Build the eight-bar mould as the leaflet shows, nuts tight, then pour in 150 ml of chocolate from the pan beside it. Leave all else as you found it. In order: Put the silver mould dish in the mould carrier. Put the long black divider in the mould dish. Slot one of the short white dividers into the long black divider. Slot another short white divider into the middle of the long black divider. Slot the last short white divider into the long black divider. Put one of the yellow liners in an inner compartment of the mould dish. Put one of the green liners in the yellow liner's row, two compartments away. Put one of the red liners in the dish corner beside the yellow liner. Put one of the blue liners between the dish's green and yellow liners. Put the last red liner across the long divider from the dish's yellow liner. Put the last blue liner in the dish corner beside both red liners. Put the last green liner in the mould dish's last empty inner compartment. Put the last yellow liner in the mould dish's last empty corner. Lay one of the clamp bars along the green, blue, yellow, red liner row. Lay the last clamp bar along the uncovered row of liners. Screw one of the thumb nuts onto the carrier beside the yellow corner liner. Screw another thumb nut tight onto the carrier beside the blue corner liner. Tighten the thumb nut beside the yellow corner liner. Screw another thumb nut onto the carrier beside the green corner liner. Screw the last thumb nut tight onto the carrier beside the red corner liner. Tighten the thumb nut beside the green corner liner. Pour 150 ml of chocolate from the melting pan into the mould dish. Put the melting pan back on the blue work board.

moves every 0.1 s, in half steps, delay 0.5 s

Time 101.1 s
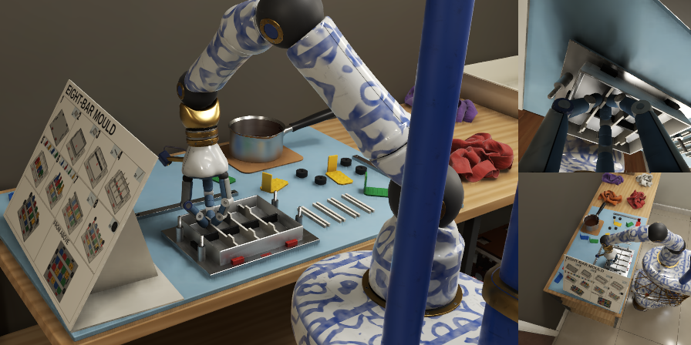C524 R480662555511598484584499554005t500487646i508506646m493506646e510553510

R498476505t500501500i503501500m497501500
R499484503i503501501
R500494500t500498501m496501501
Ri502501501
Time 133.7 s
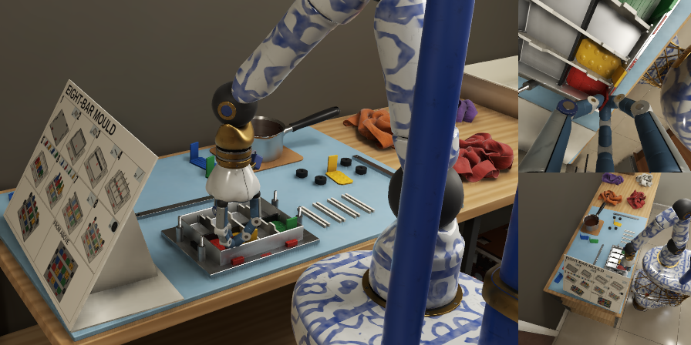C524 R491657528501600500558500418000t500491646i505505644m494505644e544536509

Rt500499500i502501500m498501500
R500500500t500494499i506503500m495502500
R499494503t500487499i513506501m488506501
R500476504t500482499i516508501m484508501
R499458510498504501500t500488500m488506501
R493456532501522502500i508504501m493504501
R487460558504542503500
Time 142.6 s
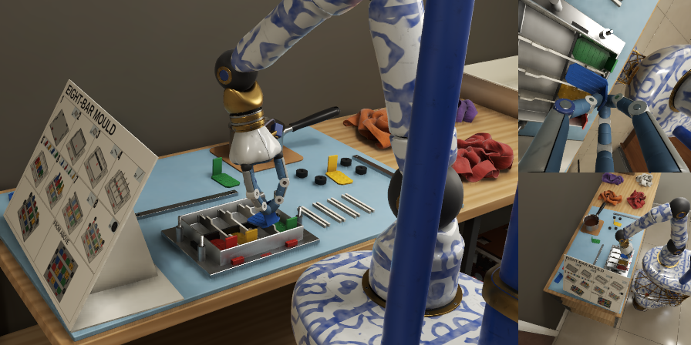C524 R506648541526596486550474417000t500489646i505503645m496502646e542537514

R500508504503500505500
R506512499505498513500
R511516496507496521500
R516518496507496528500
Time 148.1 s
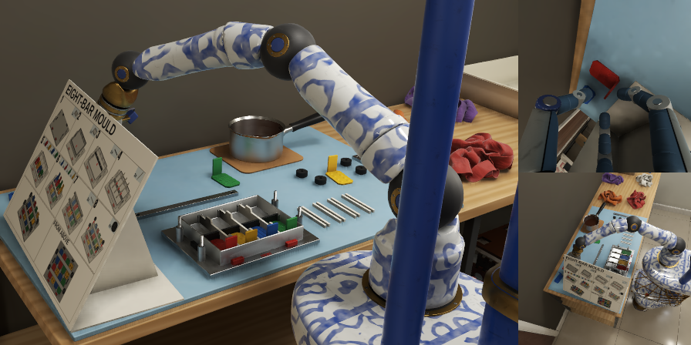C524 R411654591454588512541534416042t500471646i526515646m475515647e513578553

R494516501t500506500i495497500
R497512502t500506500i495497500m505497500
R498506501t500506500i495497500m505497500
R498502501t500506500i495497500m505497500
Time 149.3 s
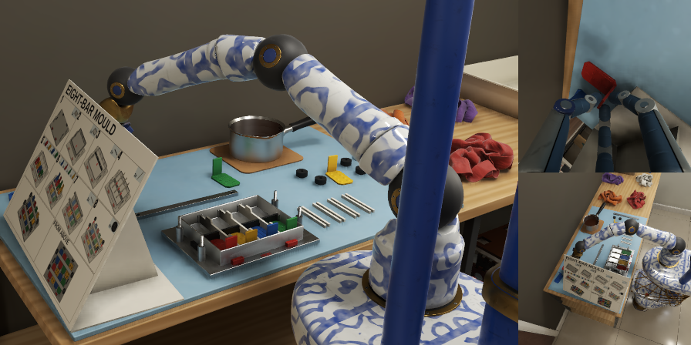C524 R408662591453588512542534416010t500488648i512508647m490506648e510583553

R502498499t500518490i481488484m520488486
R510484497t500527483i472483473m530482475
R519468494500504500500t500528481i470481471m530482472
R530462492493516499500
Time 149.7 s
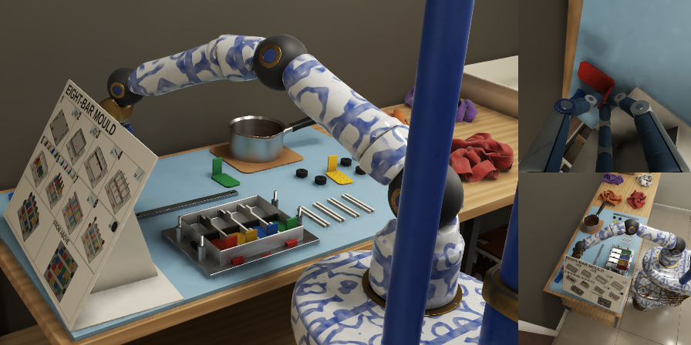C524 R408662591453588512543534416006t500487647i507505648m490506647e510583554

R537464488484532500500t500526482m529482473
R548466483475554500500
R557466479469572499500
R562468476467582498500
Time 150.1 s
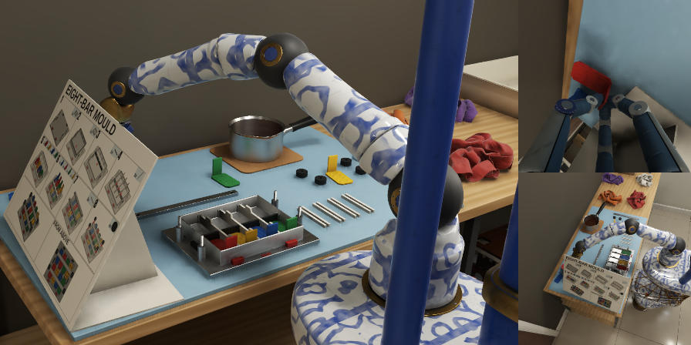C524 R410660590453588512542534416000t500490646i505504645m494504645e512579553

R566470475468584500500
R567474476470586500500
R569476475470586500500
R568478474473586501500
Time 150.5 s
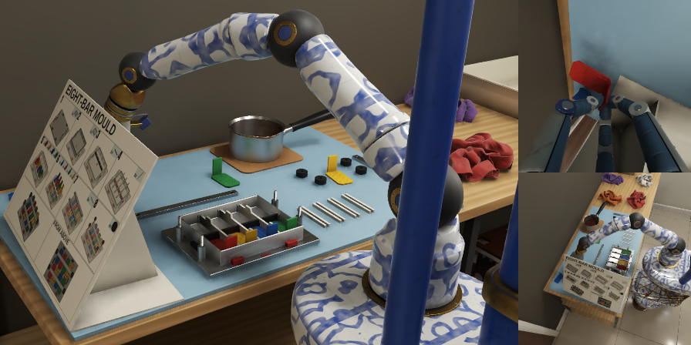C524 R419652587457589514513521403000t500491646i504505645m494505645e518566548

R568480474476588502500
R568482474479588503500e516464443
R569484475480588502500e517468445
R569484475481590504500
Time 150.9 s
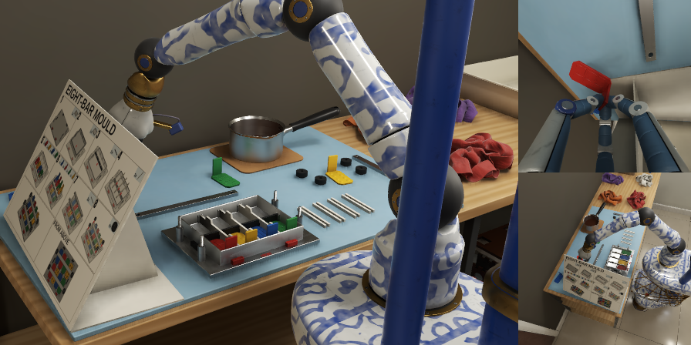C524 R434646582466593517452499412000t500491646i504505645m494505645e523554537

R568486474485588506500
R568488474489588504500
R569488475491590505500
R570492474492590507500
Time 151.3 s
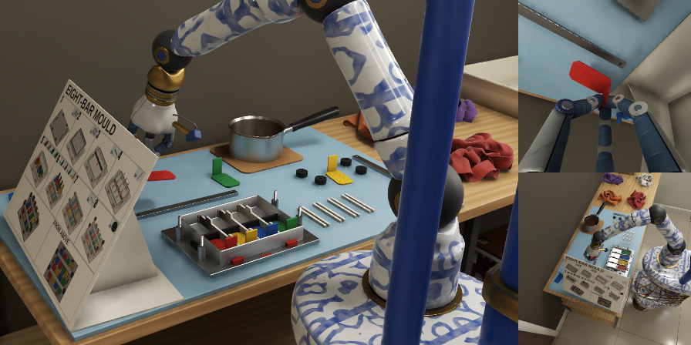C524 R449642576476595520409485462000t500491646i504504645m494505645e527545524

R568494474493588508500
R561500477497578506500
R549508482497562504500
R530518488499534503500
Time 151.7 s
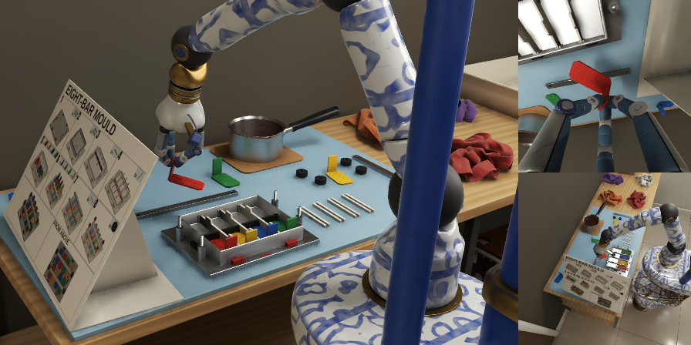C524 R464639571486596523406480529000t500491646i504505645m494505645e534540515

R513524495
R504516500501502497500
hold
hold
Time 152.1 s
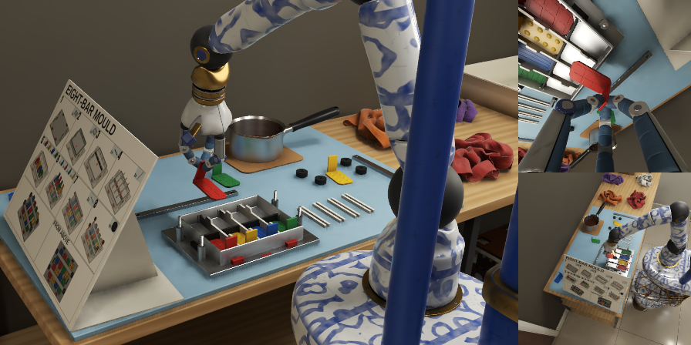C524 R478638566495597525442477578000t500491646i504505645m494505645e540537509

hold
hold
R502508499497498502500
R503516501495496503500
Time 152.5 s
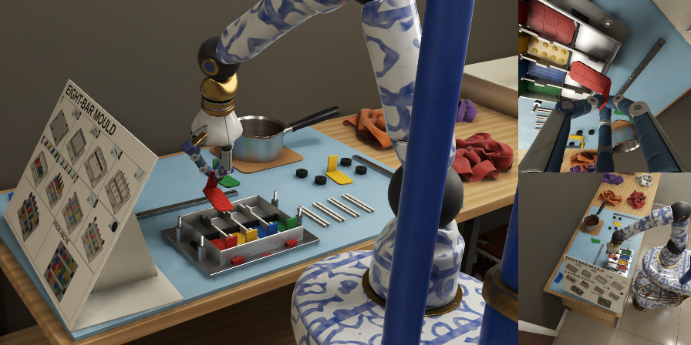C524 R481642565498597526450477583000t500491645i504505645m494505645e539537509

R504520503495496503500
R503520501495498503500
R503518501
R502518499
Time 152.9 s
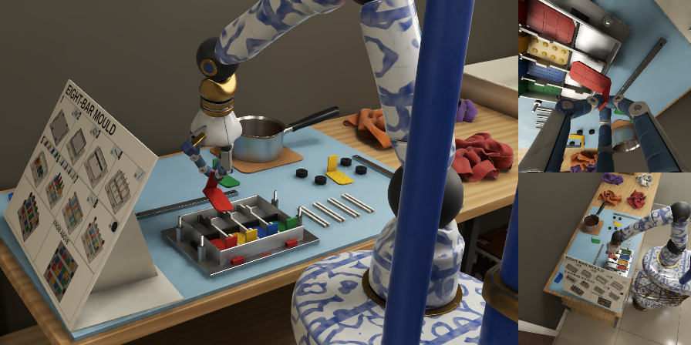C524 R481643564497597525450477583000t500491645i504505645m494505645e539537509

R500516500499500503500
R500512500
R504510503
R507508501
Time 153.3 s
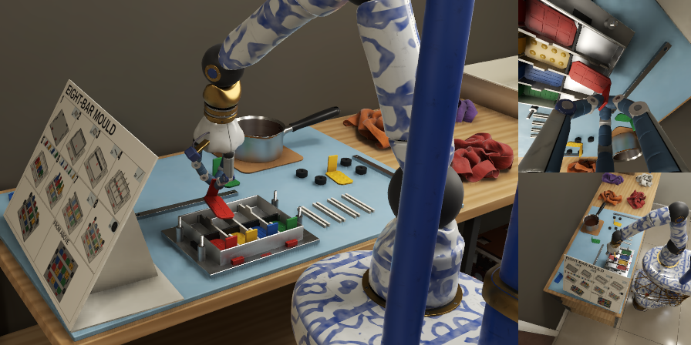C524 R482647565495597522449479583000t500491645i504505645m494505645e537538511

R508506498
R506504494499498498500
R501508497496498493500
R494514501495498487500
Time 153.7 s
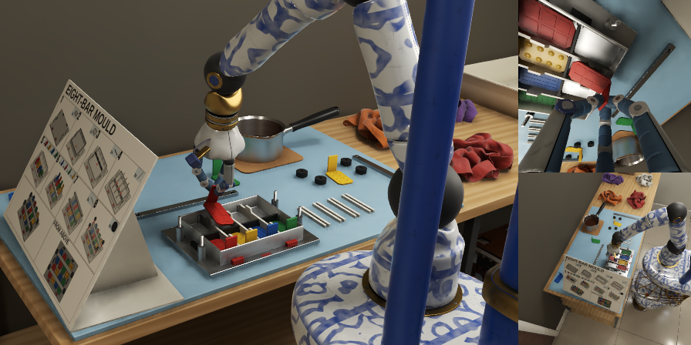C524 R482650565494597521449479583000t500491645i504505645m494505645e536538512

R489518504494496481500
R486520503494496473500
R483520503496498468500
R482520501499498469500
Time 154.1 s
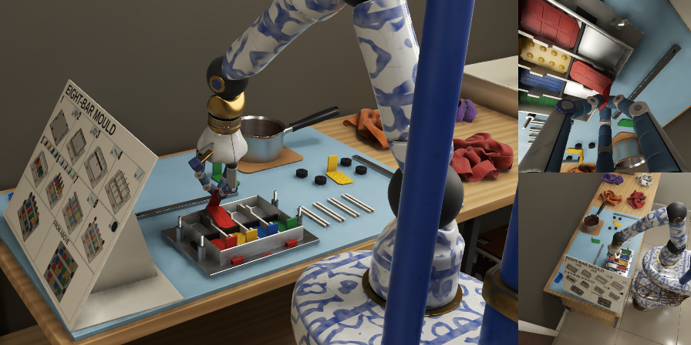C524 R483652564496598520448481583000t500491645i504505645m494505645e535539512

R487518501500498475500
R491514500500500484500
Rt500525483i471481472
R498506501
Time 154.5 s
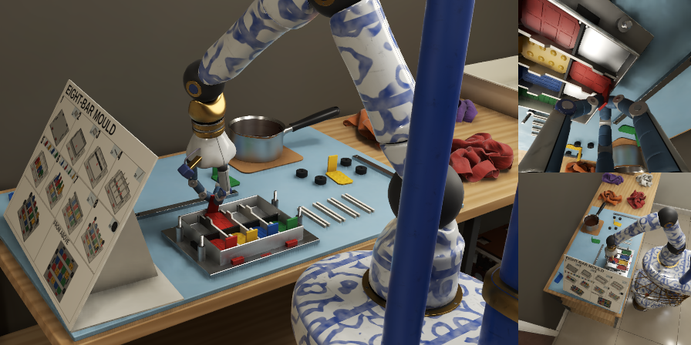C524 R481656565514598516443495582000t500491645i504505645m494505645e523545516

hold
hold
R498504501t500514492i484490488m516490488
Rt500501500i499500500m501500500
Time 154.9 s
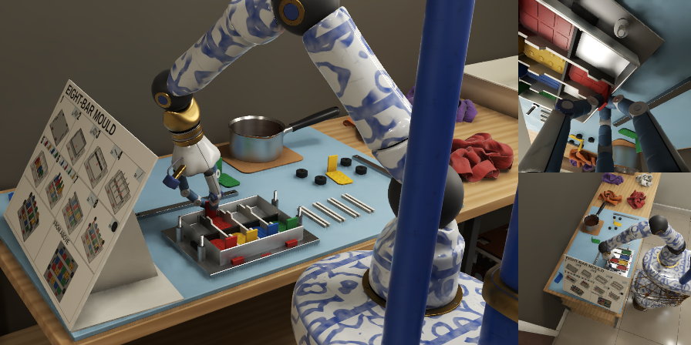C524 R479658565527595516443503582000t500491645i504504645m494504645e516550517

Rt500499500i501500500m499500500
Rt500499500i502501500m499501500
Rt500499499m499501499
Rt500499499i504502501
Rt500491499i514507502m494504500
R498496501t500483500i523511502m488507501
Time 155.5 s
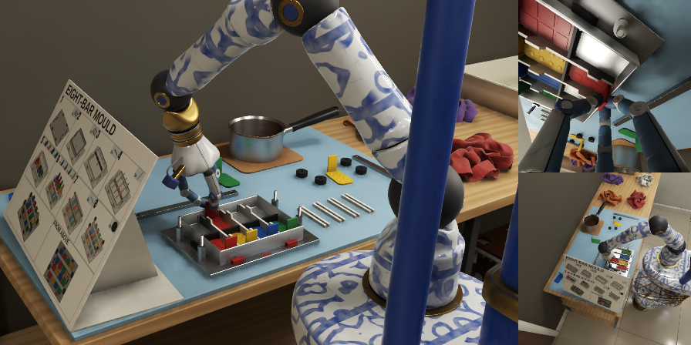C524 R479658565527595516443503582002t500489646i504505645m492505646e516550517

R492478502t500482500i528514502m486508501
R488462511501502502500t500491501i527513502
R484460541504516511500t500498501i509504502
R482468574506530524500i498498501
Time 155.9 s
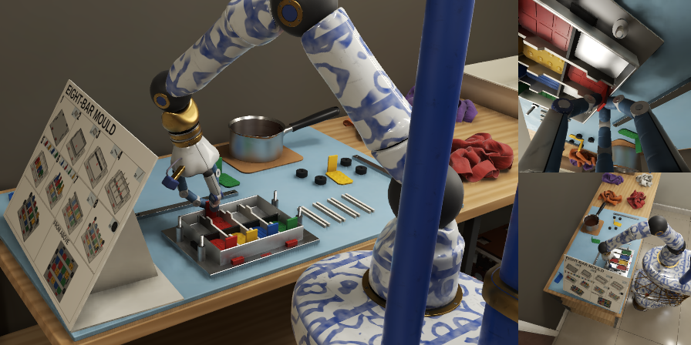C524 R479659565527595516443503582007t500485646i505505643m489506645e516551517

R475476599507542533500t500501500i493496501
R468482610505550538500i494497500m499500500
R458488613505552541500
R450492611503554542500
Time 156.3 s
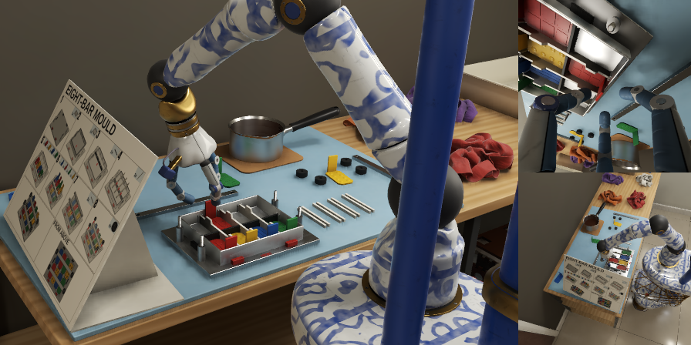C524 R476652569524596516447499585047t500470646i533518646m476514646e517550518

R436496602498554542500
R422500590496552541500
R406504569492552543500
R392506544490552544500
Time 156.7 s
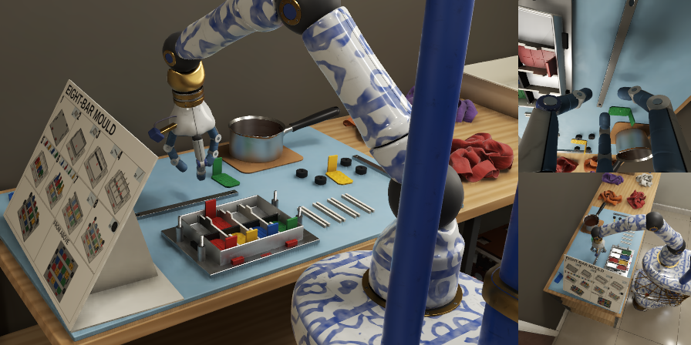C524 R469648592504599515482486597042t500471646i526515647m475514646e517553528

R384508514485552543500
R380510487482550542500
R382512465481548543500
R387514449476548543500
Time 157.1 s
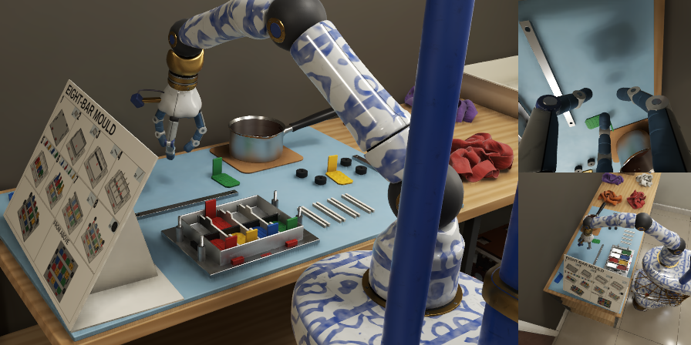C524 R451648611481597514526491596042t500471646i525514647m475514646e513565541

R397514439473546542500
R405516432472544541500
R418514436472538536500
R432516444475528530500
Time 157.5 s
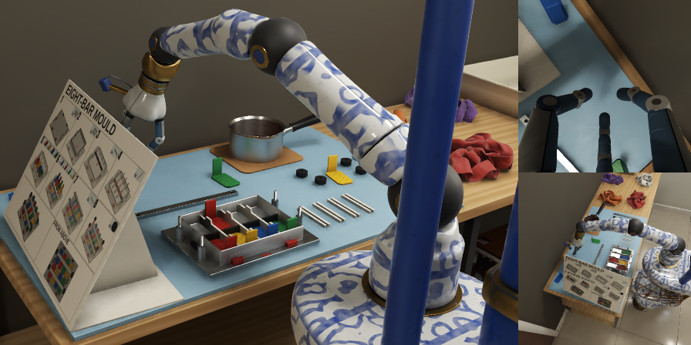C524 R426650610458590513559516579042t500471646i525514647m475514646e507575544

R451518466486516517500
R467518482495506507500
R483512494
hold
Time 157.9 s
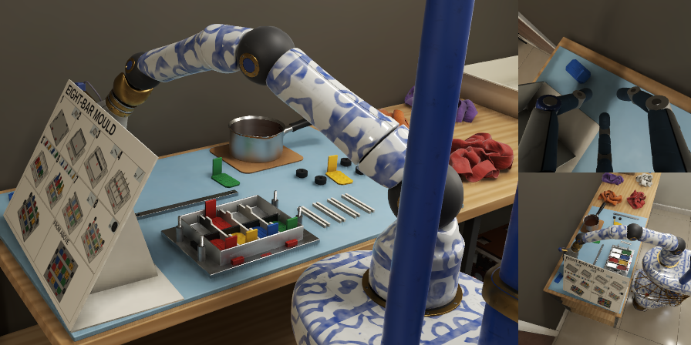C524 R404653597439578513572548550042t500471646i525514647m475514646e502577540

hold
hold
hold
hold
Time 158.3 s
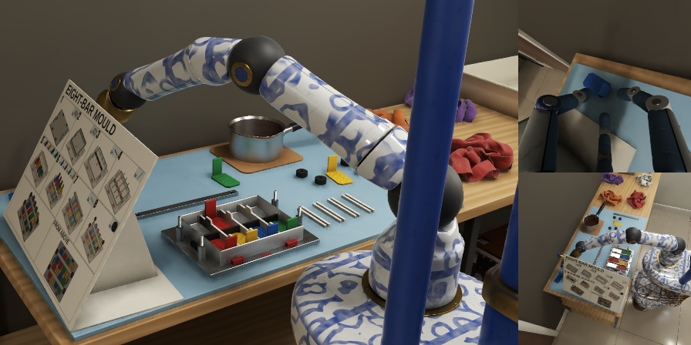C524 R397657592434574513571557541042t500471646i525514647m475514646e500581539

R492510502500498500500t500502500i498499500m502499500
R481518504t500505500i496498500m504498500
R478520506500498500500
R481518504500498500500t500505500i496498500m504498500
R485516502t500505500i496497500m504498500
R487514501501498502500t500505500i496497500m504498500
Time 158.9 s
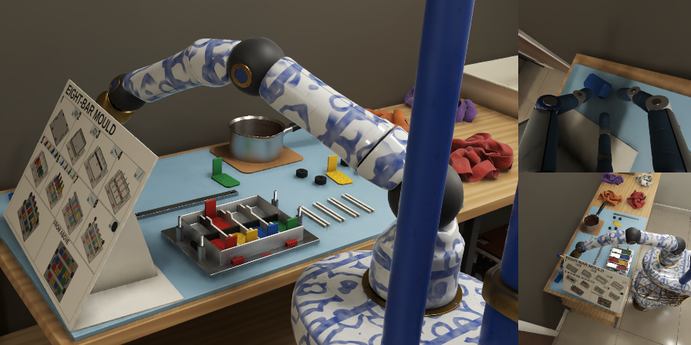C524 R396657592434574513571557542042t500471646i525514647m475514646e499582539

R491510500t500505500i496497500m504498500
R495506503t500505500i496498500m504498500
Rt500505500i495498500m504498500
R500500500t500505500i495498500m504497500
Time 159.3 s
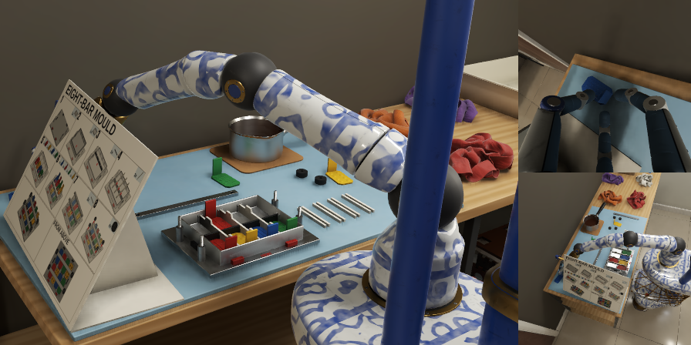C524 R392661593434574511571556543032t500477646i521512647m479512646e496590540

Rt500505500i495497500m504497500
Rt500505500i495497500m504497500
Rt500503500i495497500m500499500
Rt500505497i493496496m507496496
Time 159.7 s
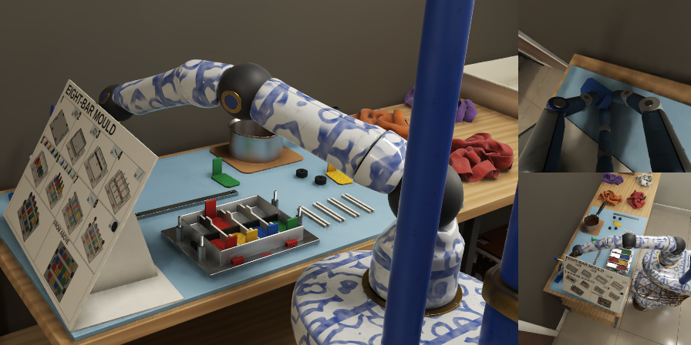C524 R390663593433574511570557543021t500483646i517509647m483510646e496593541

Rt500513493i484491489m517490489
R502498499t500519488i478487482m525486482
R513486499i482488486m521486485
R530470500502498499500t500519488i484487487m521486484
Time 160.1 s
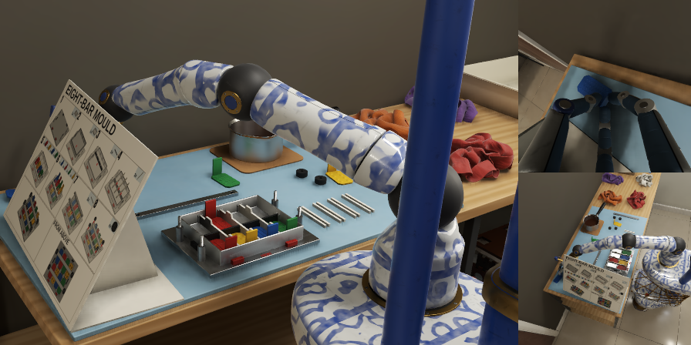C524 R390663593433574511570557543011t500488647i512507647m487508647e496593541

R553460505509488492500m521485484
R574460514522474486500t500520487i483485485m522484482
R594456516532460480500t500523485i480484482m525483479e545422495
R609456515537450477500t500525483i478483480m527482476
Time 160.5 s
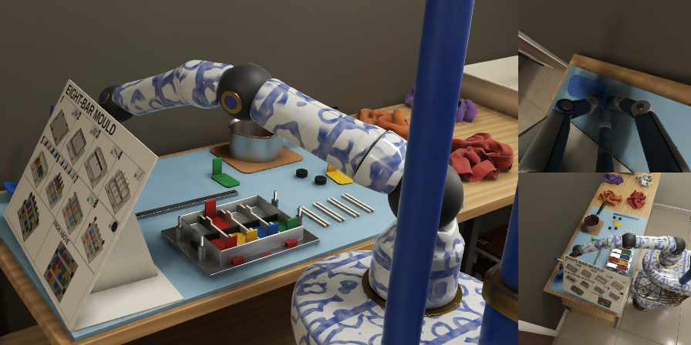C524 R391663593433574511570557543001t500491645i504505643m492506644e496591541

R615458504538446474500
R615458497537444472500i479482480m526481476
R614460487534442472500
R613464473533442473500
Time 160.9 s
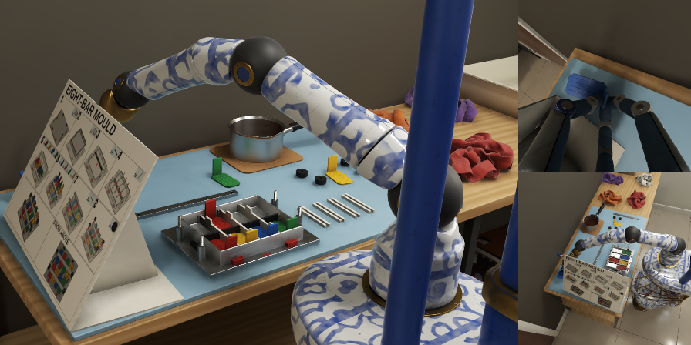C524 R404655595437576511566546559001t500491645i504505643m492506644e505574540

R607466458531442473500
R601468443528440473500
R592474428527438471500i480481481m526481476
R584478416526438472500
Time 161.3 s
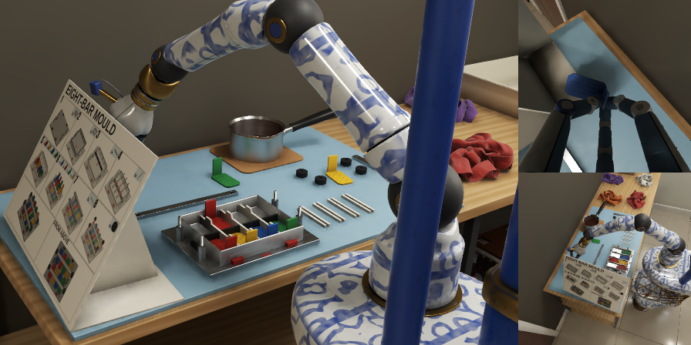C524 R429645595446584511541514590000t500491645i504505643m492505644e519557537

R573486404521436472500t499525482
R560496402519438473500
R542510412515448478500
R529520429509462483500
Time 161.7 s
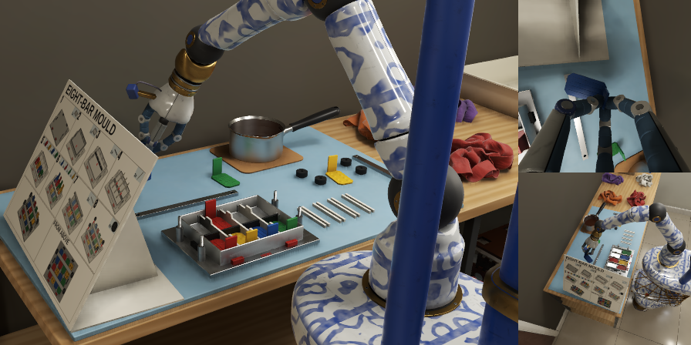C524 R452639584458590510498487599000t500491645i504505643m492505644e533544526

R515528457504480491500t499526482i481481482
R505532481
R502520495
R500506500499500498500
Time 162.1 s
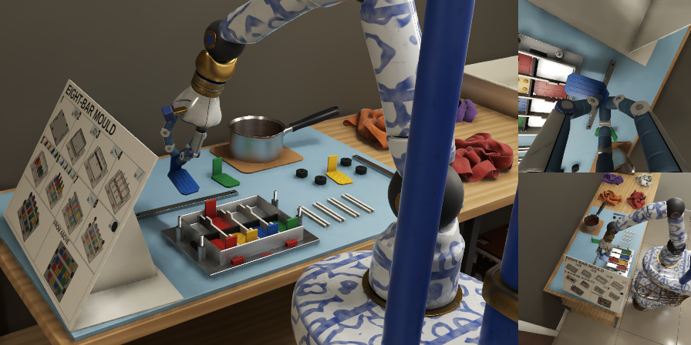C524 R467637564470595510451476584000t500491645i504504643m492505644e543537515

Rt499526481i482480482m525480476
hold
hold
R501504502501508497500t499525482i483480483
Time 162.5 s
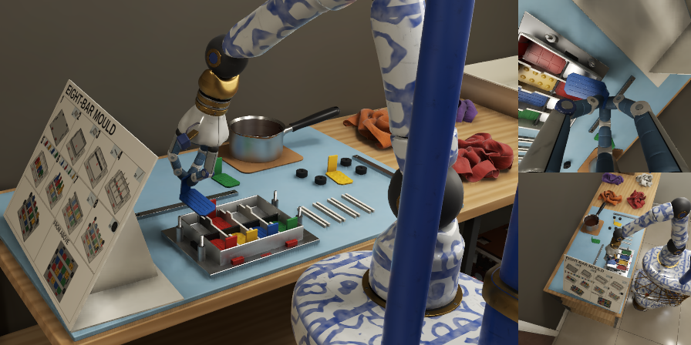C524 R470643556474596509439476576000t500491645i504504643m492505644e543537514

R501508502503516496500
R503508501503518496500
R504508500502518495500t499526481m524481477
R503510501503518494500
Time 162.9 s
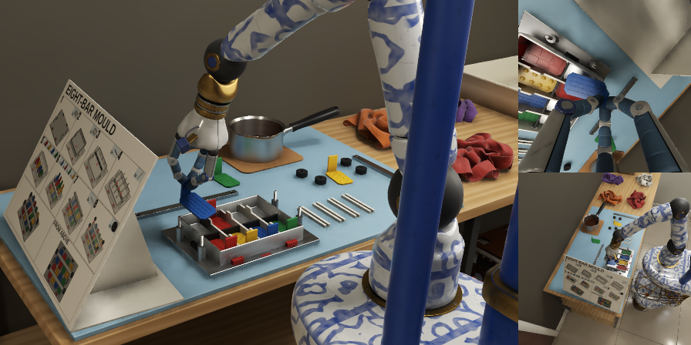C524 R470643556474596509439477576000t500491645i504504644m493505644e543537514

R501512502503518494500
R500514500
R500516500500504500500t499527481i484481484m523481478
R502516499
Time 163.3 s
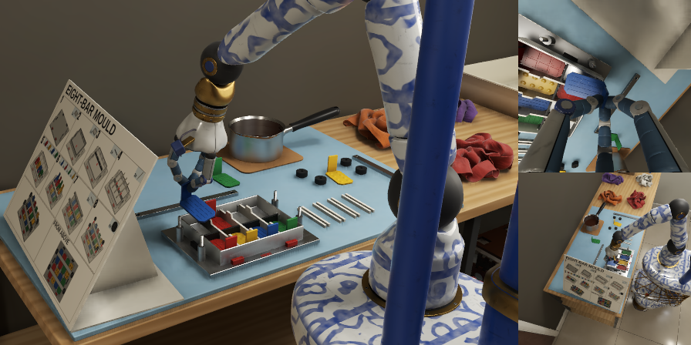C524 R470645556478597513447477582000t500491645i504504644m493504644e541537513

R502514499
R496510497
R495508496
R499504494t499527480i485480484
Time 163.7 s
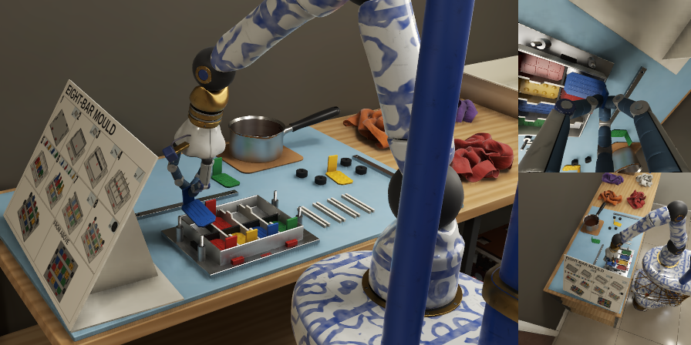C524 R470648557483597516455478587000t500491645i504504644m493504644e538538513

R502504492
R503510496495500498500
R499516503486502499500
R500520509478504501500t499528479i485480484m522480478
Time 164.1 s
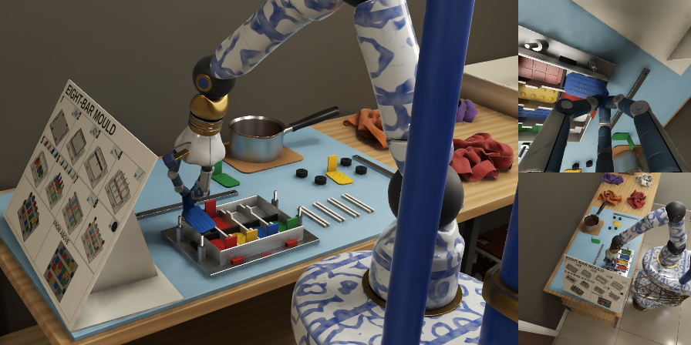C524 R470650556483597516455478587000t500491645i505503644m493505644e536539514

R505524513471504502500t499529478m522481479
R509528516466502505500
R510530513465500508500t499528478i482478482m521481480
R506520510475500509500t499528478i481477480m521485482
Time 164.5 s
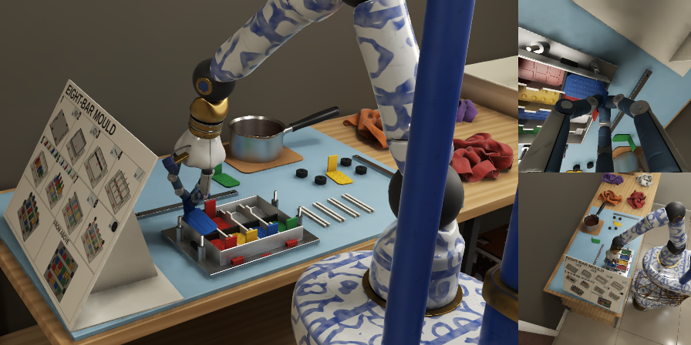C524 R471652556484598514456480587000t500491645i505503644m493504644e535539515

R503514505483500507500t499526480
Rt499525481m521486483
R499506503497500502500
Rt499525481i482476480m520487483
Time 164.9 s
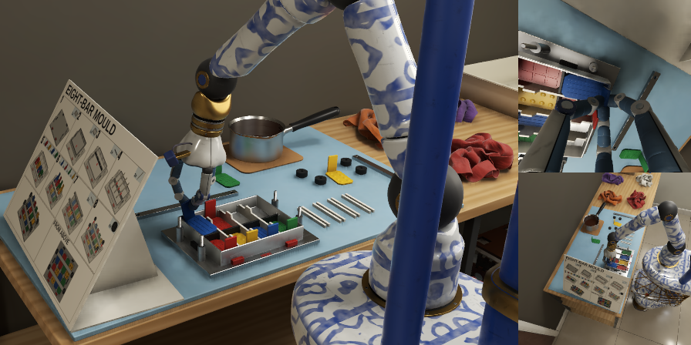C524 R471657559481598494459498591000t500493644i507505645m494501642e534543527

hold
Rt499526481m520488484
hold
Rt499520486i483484485m515491489
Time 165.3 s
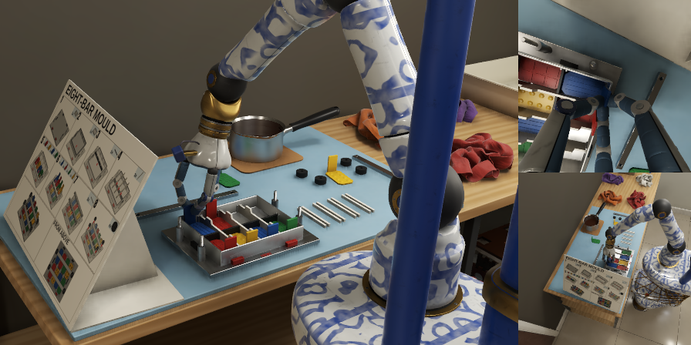C524 R472658559477596484459505591000t500492644i507504645m494501642e534545531

Rt500507496i495493496m505497497
R499502498t500499500i501500500m499500500
R500500500t500499500i501500500m499501500
R500498500t500499500i502500500m498501500
R500496500t500498500i502500500m498501500
R500494500t500497499i503501499m497502500
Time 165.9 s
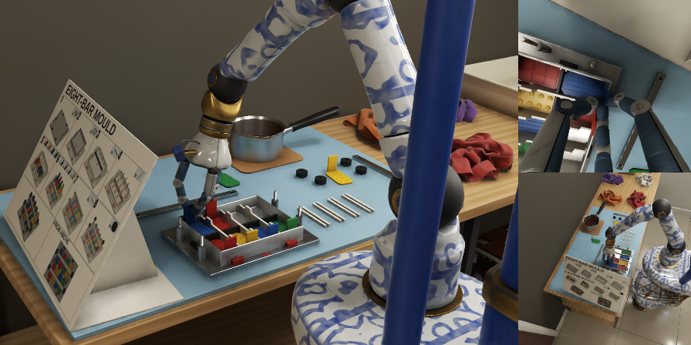C524 R472658560477596484459505591000t500491644i507504645m494500642e534545531

R503494501
R503494501i502501500
Rt500501500
hold
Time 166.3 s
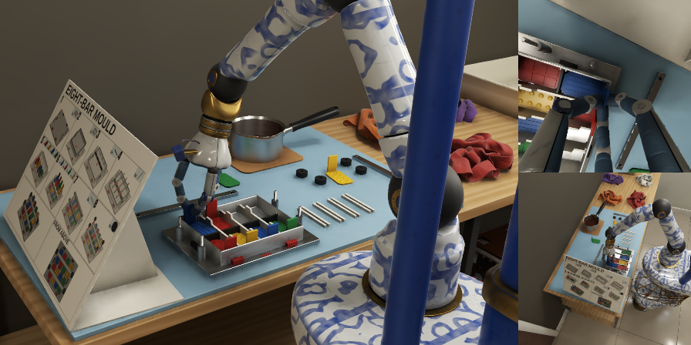C524 R472658560477596484459505591005t500488645i509506645m492501643e534545531

hold
hold
R505480504t500497501i504502501m497502501
R511460515t500489502i510506501m490507503
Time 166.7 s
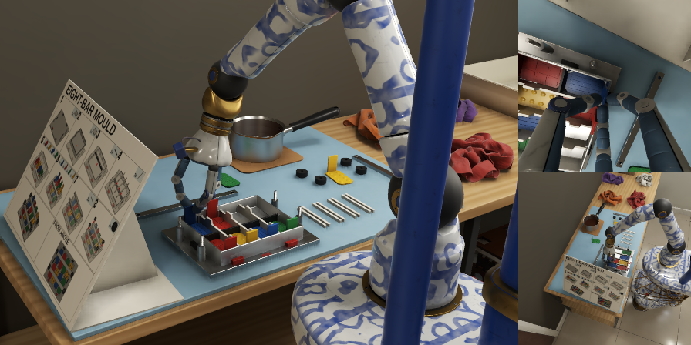C524 R472657560477596484459505591009t500487644i511506645m489503643e535544530

R514450541503496496500t500485502i512507501m487510503
R511452569507492492500i510506501m489509503
R509464594509490491500
R508476605510490490500t500497500
R507488611510488490500
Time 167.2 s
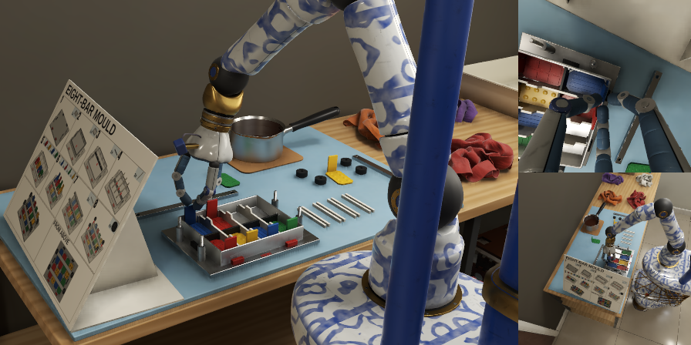C524 R473653561477596484459505591015t500484645i515508646m487505643e537543529

R505494612510488490500m499501500
R503498613512488489500
R502502611512488489500
R501508607510490490500
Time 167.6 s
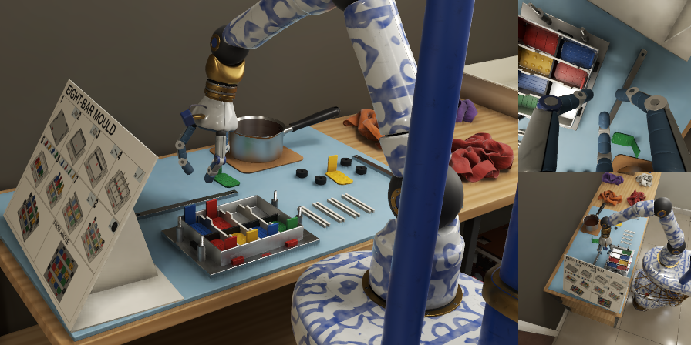C524 R475645580484598488453503588039t500472646i524514647m476513646e535546534

R501514605510490490500
R501520589509490492500
R500524569508492493500
R499528539
